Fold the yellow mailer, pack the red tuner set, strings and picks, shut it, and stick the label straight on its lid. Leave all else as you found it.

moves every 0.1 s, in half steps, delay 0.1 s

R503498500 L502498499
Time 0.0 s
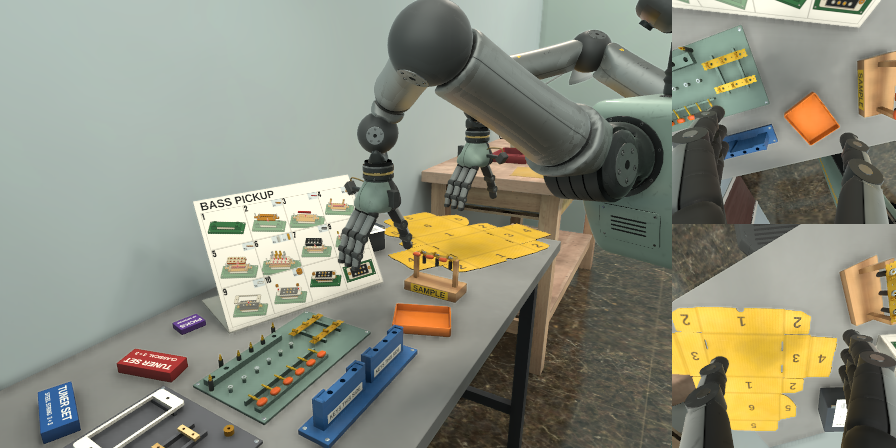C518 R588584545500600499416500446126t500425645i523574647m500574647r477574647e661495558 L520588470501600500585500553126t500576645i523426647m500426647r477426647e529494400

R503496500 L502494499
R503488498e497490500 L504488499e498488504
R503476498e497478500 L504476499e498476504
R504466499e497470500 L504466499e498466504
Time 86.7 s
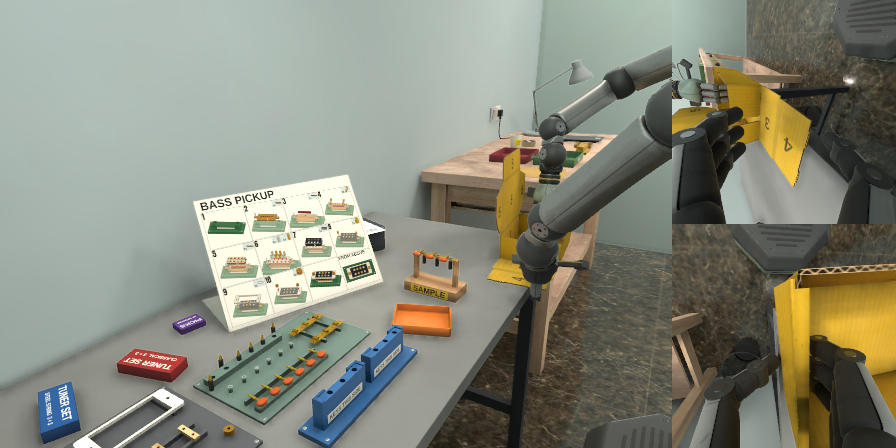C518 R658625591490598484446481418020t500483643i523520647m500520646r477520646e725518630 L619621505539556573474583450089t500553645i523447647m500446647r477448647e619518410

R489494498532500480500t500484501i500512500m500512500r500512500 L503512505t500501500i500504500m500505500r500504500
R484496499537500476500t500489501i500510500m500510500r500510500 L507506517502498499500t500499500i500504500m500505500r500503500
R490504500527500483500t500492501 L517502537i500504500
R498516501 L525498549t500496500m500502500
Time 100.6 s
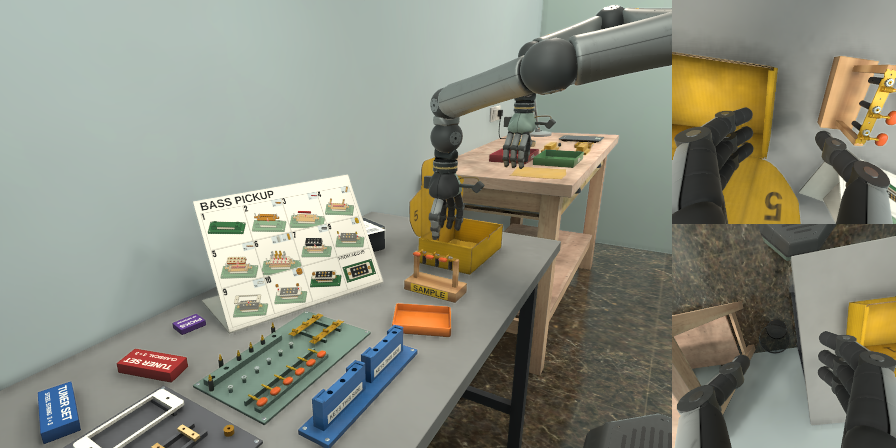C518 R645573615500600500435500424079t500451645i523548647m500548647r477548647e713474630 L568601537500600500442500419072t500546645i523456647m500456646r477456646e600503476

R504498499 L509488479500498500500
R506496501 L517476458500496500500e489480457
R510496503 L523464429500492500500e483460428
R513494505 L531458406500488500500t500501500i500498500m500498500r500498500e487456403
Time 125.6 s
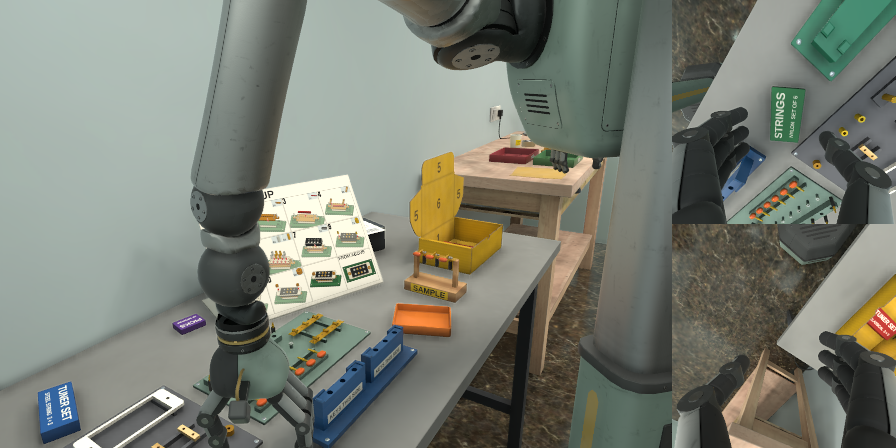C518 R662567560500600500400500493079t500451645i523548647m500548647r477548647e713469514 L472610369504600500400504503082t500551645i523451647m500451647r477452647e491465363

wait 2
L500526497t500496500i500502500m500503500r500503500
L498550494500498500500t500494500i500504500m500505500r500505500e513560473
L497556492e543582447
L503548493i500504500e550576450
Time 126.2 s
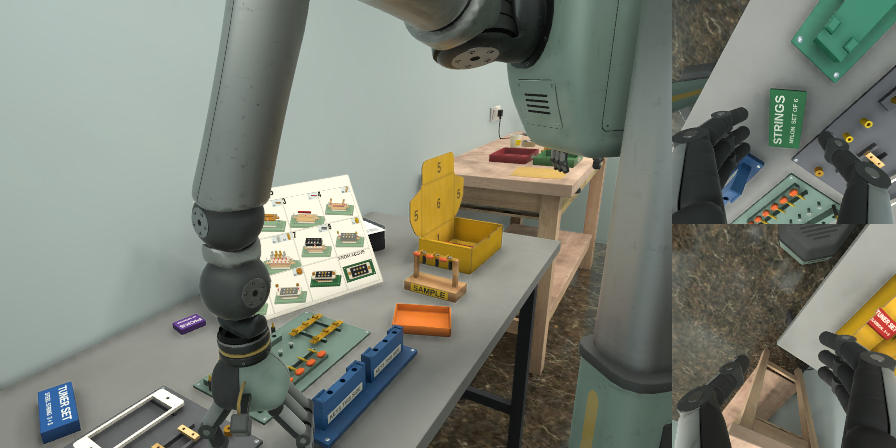C518 R662567560500600500400500493079t500451645i523548647m500548647r477548647e714469514 L472616368504600500400504503077t500548645i523452647m500453647r477453647e491472361

L505536497t500502500i500499500m500500499r500501500e536558467
Re500500500 L503524500t500499500i500501500m500502500r500502500e523542481
L502514499t500501500i500502500m500501500r500501500e512522489
Li500500499e505510494
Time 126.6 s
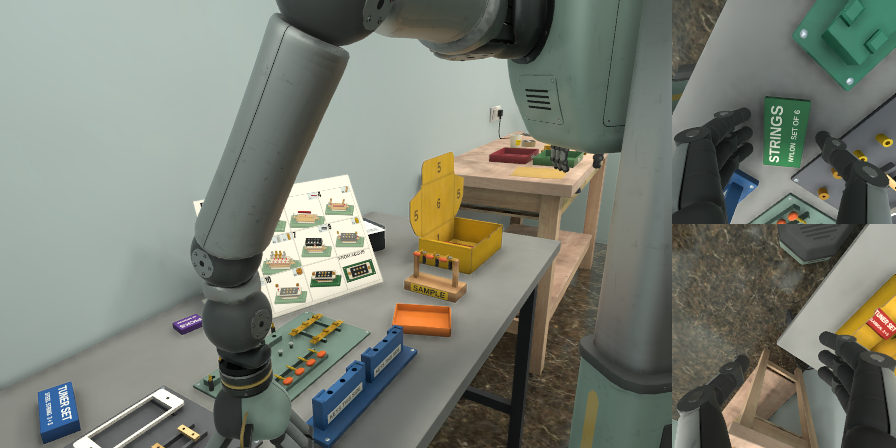C518 R662567560500600500400500493079t500451645i523548647m500548647r477548647e713468514 L472625367504600500400504502073t500546645i523454647m500456646r477456647e500485353

L502496499t500496500i500502500m500503500r500502500
Lt500498500m500500501r500501500
Lt500497500i500502500m500501500r500502500
L502502499t500500499i500501500m500499500r500499500
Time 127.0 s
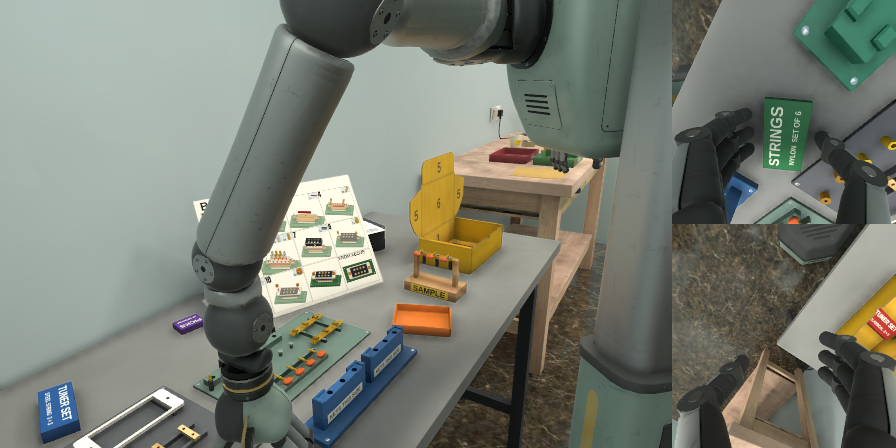C518 R662567560500600500400500493079t500451645i523548647m500548647r477548646e713469514 L472625368504600500400504502069t500544645i523456647m500458647r477458647e501486353

L502506499
L499508498t500501500e505516497
L502498499e499502498
L502498499e498498501
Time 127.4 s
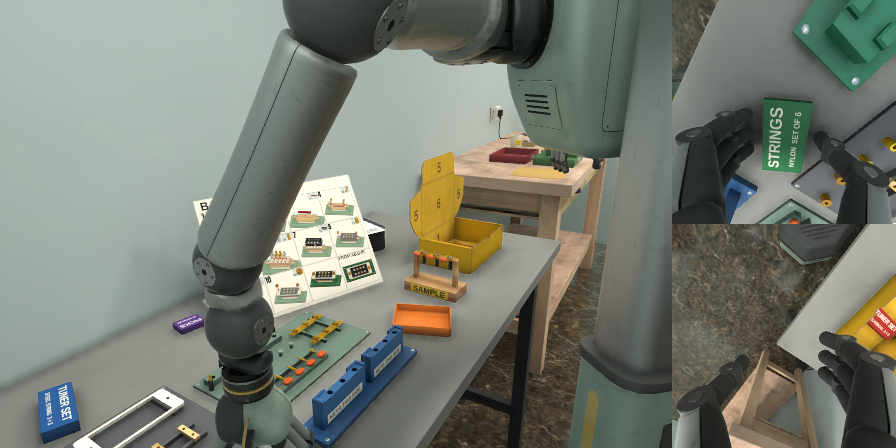C518 R662567560500600500400500493079t500451645i523548647m500548647r477548646e713469514 L472626368504600500400504502069t500544644i523457647m500457647r477457647e501488352

Le494500502
hold
hold
hold
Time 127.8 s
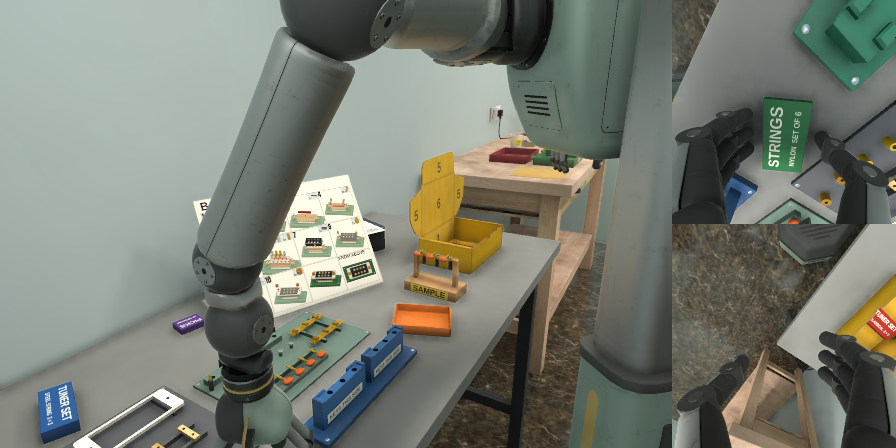C518 R662567560500600500400500493079t500451645i523548647m500548647r477548647e714469514 L472626368504600500400504502070t500545645i523457647m500457647r477457647e501487353

L502502499500500503500t500499500i500501500m500501500r500501500
L503504498501500504500t500496500i500504500m500504500r500504500e516506491
L503502498501498504500t500495500i500505500m500505500r500505500e513508491
Li500505500m500505500r500505500e505506497
L500502497500500500500t500495500i500505500m500505500r500505500
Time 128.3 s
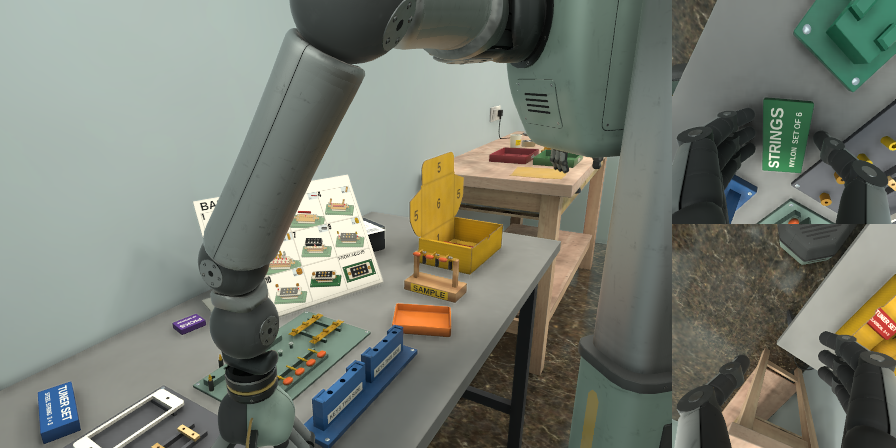C518 R662567560500600500400500493079t500451645i523548647m500548647r477548647e713469514 L472626368501600500400501502066t500543645i523459647m500460647r477460647e503488351

Lt500495500i500505500m500505500r500505500
Lt500495500i500505500m500505500r500505500
L502502499t500495500i500505500m500505500r500505500
Lt500495500i500505500m500505500r500505500
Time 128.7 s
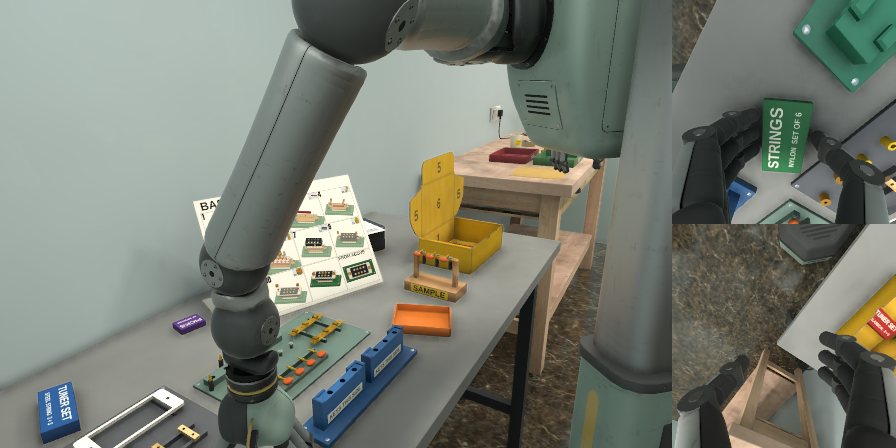C518 R662567560500600500400500493079t500451645i523548647m500548647r477548647e714469514 L472626368501600500400501502058t500539645i523464647m500464647r477465647e503488351

Lt500495500i500505500m500505500r500505500
Lt500495500i500505500m500505500r500505500
Lt500499500i500505500m500505500r500501500
Li500501500m500501500
L500500497t500496500i500501500m500501500r500502500
L500496497t500492498i500502499m500502499r500504499
L499486498t500489498i500504499m500504499r500505499e492480506
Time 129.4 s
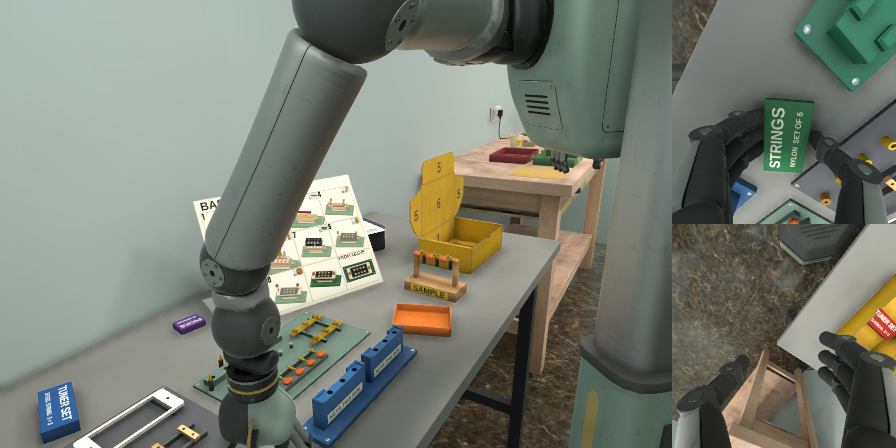C518 R662567560500600500400500493079t500451645i523548647m500548647r477548647e713469514 L472626368501600500400501502050t500537645i523469647m500469647r477469647e503488351

L499468498t500490498e485460510
L500452500i500505499m500505499r500505499e480440517
L504438512e474424526
L504428529500498500500e468412538
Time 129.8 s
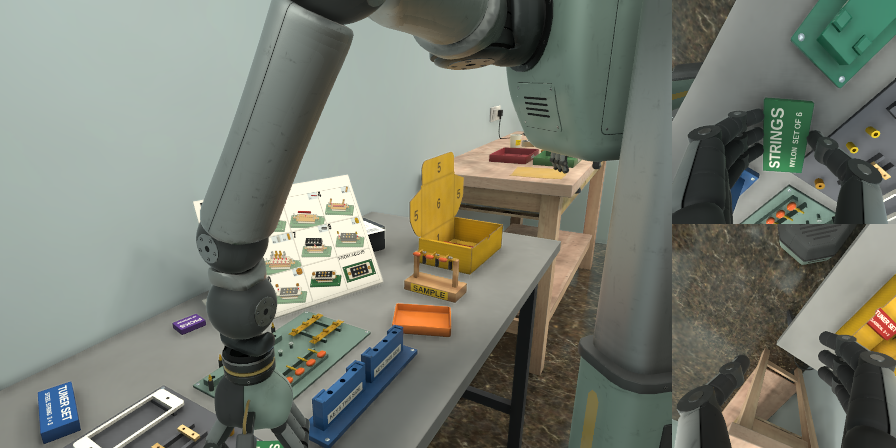C518 R661567560500600500400500493079t500451645i523548647m500548647r477548646e714469514 L472618368501600500400501502049t500536645i523469646m500469646r477470647e501480353

L506424567500496500500e456408556
L511426605500492500500e453418565
L520438628502490499500
L528452632502490499500
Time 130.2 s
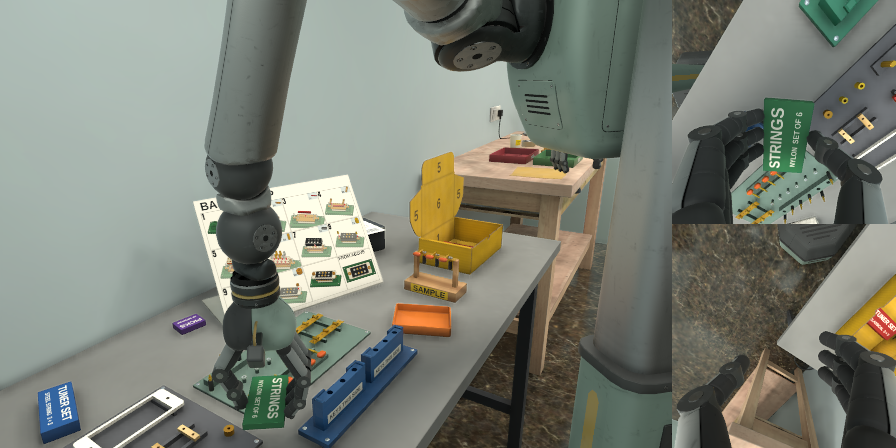C518 R662567560500600500400500493079t500451645i523548647m500548647r477548646e713469514 L474602386501600499400501497049t500536645i523470646m500470646r477470647e492461365

L534468626500488500500
L539482617500488500500e462520532
L545490615503488500500e457532536
L551492616503486500500e449546549
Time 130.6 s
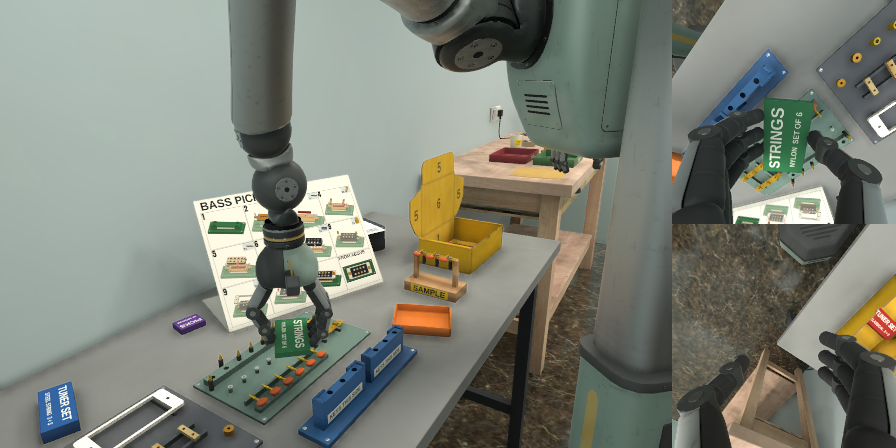C518 R662567560500600500400500493079t500451645i523548647m500548647r477548647e714469514 L481596413502600500401502489049t500536645i523470646m500470646r477470647e485460372

L558494616500484500500e439554563
L563496612500482500500e437562580
L570498608502482499500e438566596
L574498604502480499500e443574610
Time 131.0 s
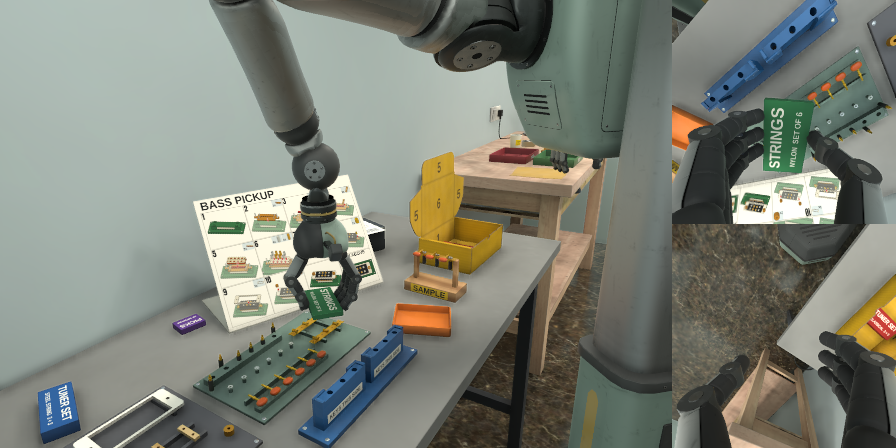C518 R662567560500600500400500493079t500451645i523548647m500548647r477548647e714469514 L494596439501600500403501477049t500536645i523470646m500470646r477470647e472470385

L575498601500480500500
L577500600500478500500
L578498599500478500500
L583496598500478500500
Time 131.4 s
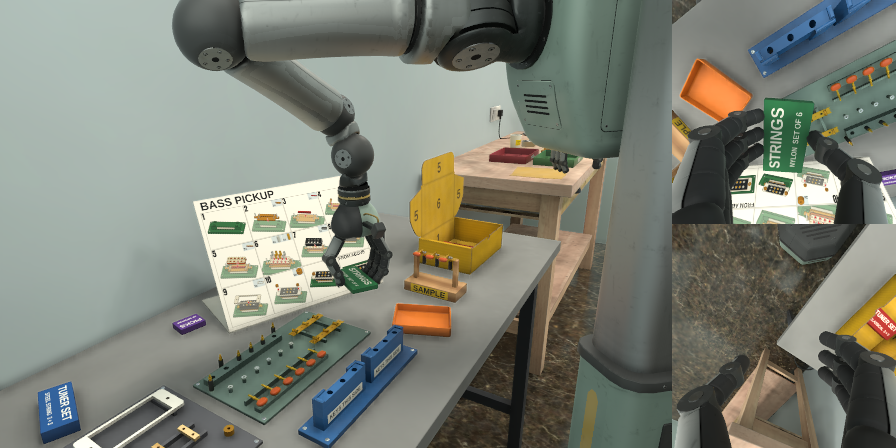C518 R661567560500600500400500493079t500451645i523548647m500548647r477548647e714469514 L510596461502600501407502462049t500536645i523470646m500470646r477470647e461487412

L583490596500478500500e514558660
L586484593502478499500e531536660
L588480592502478499500e545512659
L590480591500478500500e555484660
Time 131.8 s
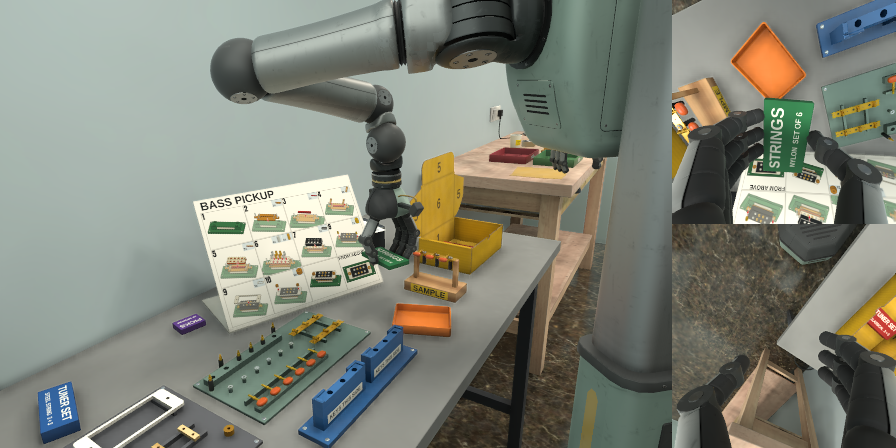C518 R662567560500600500400500493079t500451645i523548647m500548647r477548647e714469514 L528594483502600501414502448049t500536645i523470646m500470646r477470647e464500446

L588484592500480500500e570458654
L586488596502482499500e584442639
L583494598502482499500e589450618
L582496601500484500500e590478598
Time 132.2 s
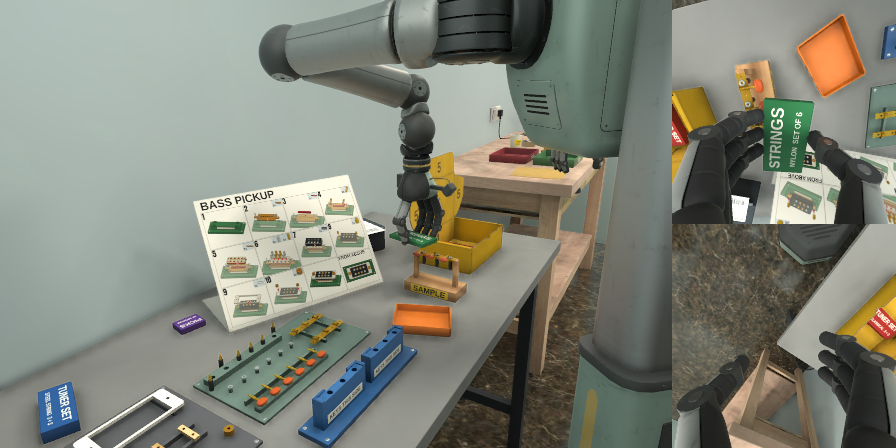C518 R662567560500600500400500493079t500451645i523548647m500548647r477548647e714469514 L546591504502600502423502436049t500536645i523470646m500470646r477470647e478492479

L581498599499486498500e590498581
L579498596502486499500
L575500594502488499500
L571506592502490499500
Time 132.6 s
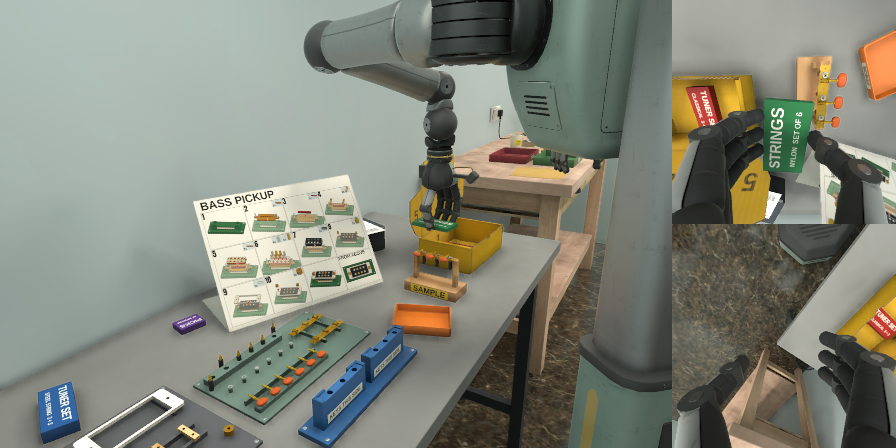C518 R662567560500600500400500493079t500451645i523548647m500548647r477548647e714469514 L563591526501600501431502428049t500536645i523470646m500470646r477470647e498489498

L567514597502490499500
L565526601502492499500
L561534599502492499500e606522532
L553534588503492500500
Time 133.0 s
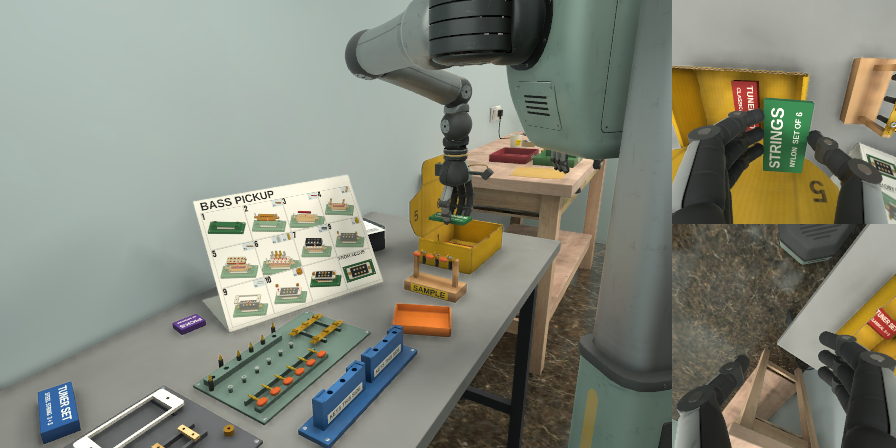C518 R662567560500600500400500493079t500451645i523548647m500548647r477548647e714469514 L578596549502600501436502423049t500536645i523470646m500470646r477470647e519493509

L537526565
L523518543503498498500
L507510520
hold
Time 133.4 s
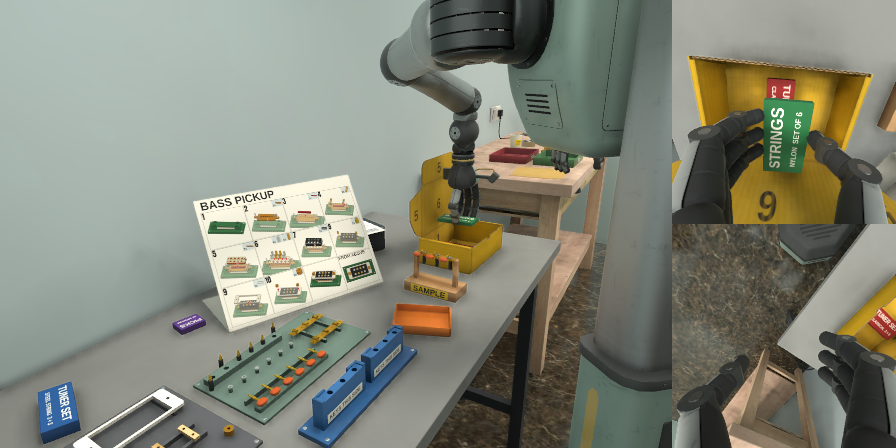C518 R662567560500600500400500493079t500451645i523548647m500548647r477548647e714468514 L587601562502600502438503421049t500536645i523470646m500470646r477470647e537498512

L496498498
hold
L500504500
L503538505501500502500
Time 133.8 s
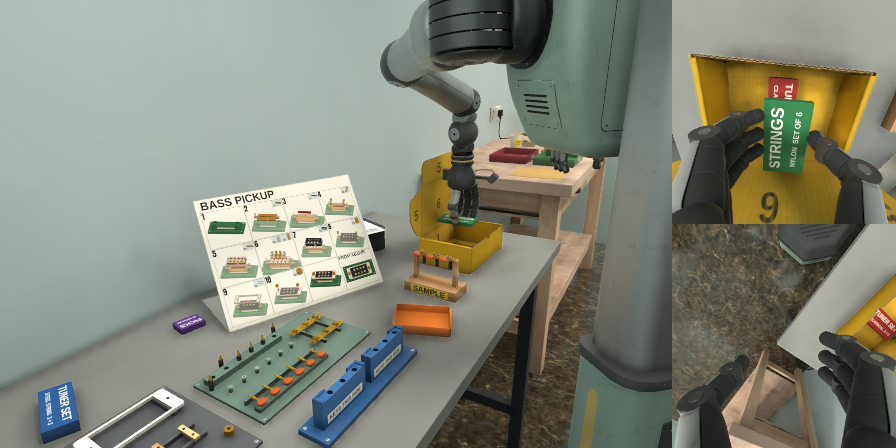C518 R662567560500600500400500493079t500451645i523548647m500548647r477548647e714468514 L586602562502600502438503421049t500536645i523470646m500470646r477470647e537498512

L505572511
L505578507
L498566501
L498542497
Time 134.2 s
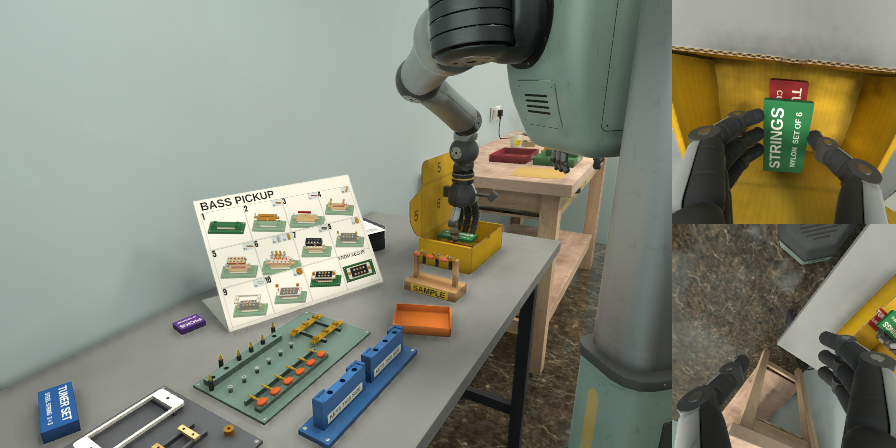C518 R662567560500600500400500493079t500451645i523548647m500548647r477548647e714469514 L588616564501600502438502421049t500536645i523470646m500470646r477470647e545506511

L498522497
L498508497
L499502496500500500500t500493499i500504499m500503499r500504499
L498496497t500498500i500501500m500501500r500501500
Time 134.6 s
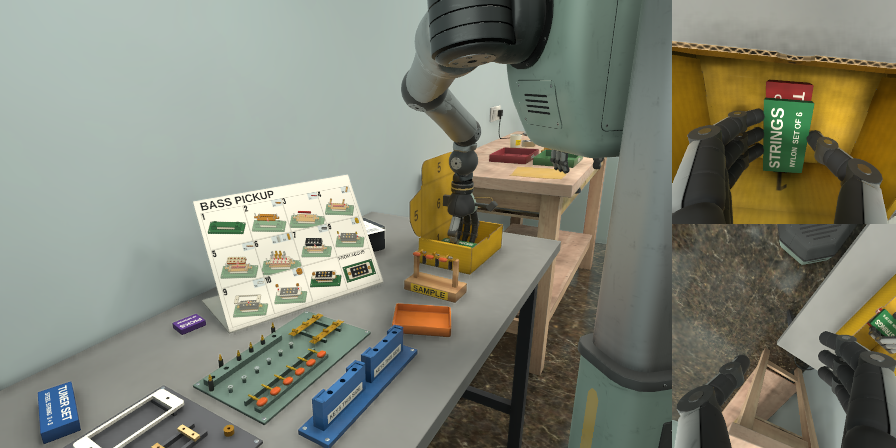C518 R662567560500600500400500493079t500451645i523548647m500548647r477548647e714468514 L587621564501600502438503421049t500536645i523470646m500470646r477470647e548511510

L498494497t500501500i500499500m500499500r500499500
hold
Lt500501500i500499500m500499500r500499500
Lt500501500i500499500m500499500r500499500
Lt500503500i500497500m500497500r500497500
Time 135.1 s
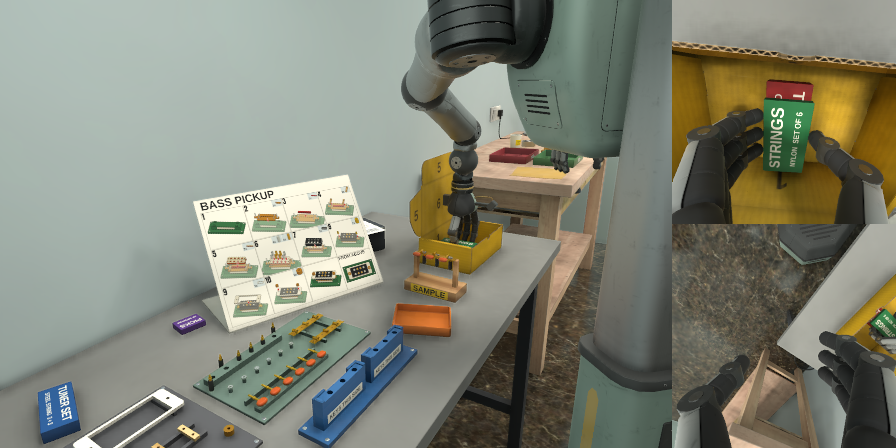C518 R662567560500600500400500493079t500451645i523548647m500548647r477548647e714468514 L587621564501600502438503421052t500538645i523468646m500468646r477468647e548511510

Lt500506500i500493500m500493500r500492500
Lt500505500i500493500m500493500r500493500
L497498495t500502500
L494496495
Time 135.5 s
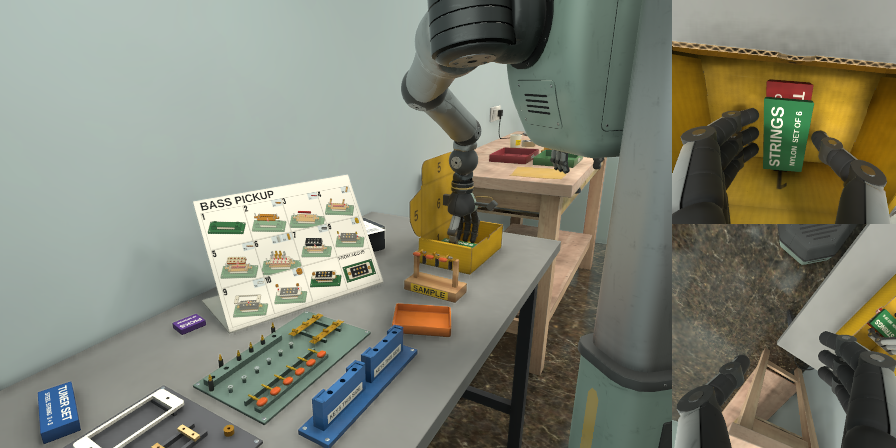C518 R662567560500600500400500493079t500451645i523548647m500548647r477548647e714468514 L587621564501600502438503421062t500542645i523462646m500462646r477462647e548511510

Lt500499500
hold
hold
L499470496
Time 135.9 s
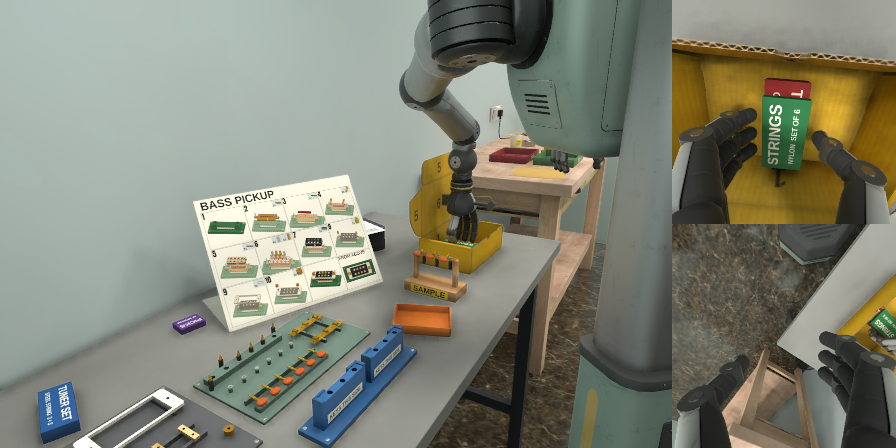C518 R662567560500600500400500493079t500451645i523548647m500548647r477548647e714468514 L587620564501600502438503421063t500542645i523461646m500461646r477461647e547510510

L497440492t500501500i500498500m500498500r500498500e479458512
L484414482
L470402462r500498500
L451418439500506500500
